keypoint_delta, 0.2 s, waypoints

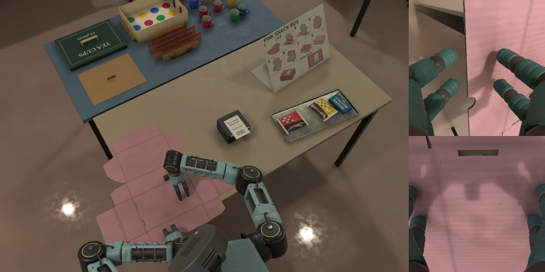R -152 1449 642, 0 100 0, 46 0 -89, 112, tips 19 -66 130, 19 66 131, -19 66 131, -19 -67 131. L -163 1453 406, -25 85 47, -39 -53 75, 38, tips 19 27 132, 19 -27 131, -19 -27 131, -19 27 131. Base. Camera 2224, -2 85 52, 100 2 0

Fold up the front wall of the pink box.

R501504499498500500500502502t500502501i500500500m500500500r500502501 L492497514498493507500500502t500500500i500499501m500499501r500500500 B500500500
